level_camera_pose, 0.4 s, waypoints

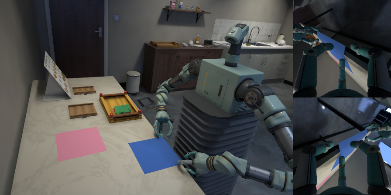R 157 689 950, 5 60 -80, 4 -80 -60, 50, tips 0 -33 147, 28 16 147, -28 16 146. L 249 689 738, -55 60 58, 41 80 -43, 51, tips 0 33 147, 29 -17 146, -29 -16 146. Base. Camera 693, 4 43 90, 100 -9 0
R539672487505560420504420440050t500500500i500500500m500500500 L562672435445560558541580457051t500500500i500500500m500500500 B500500500

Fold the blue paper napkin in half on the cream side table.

R542672480505560420504420440042t500505500i496498500m503498500 L558672442445560558541580457043t500495500i496502500m504502500
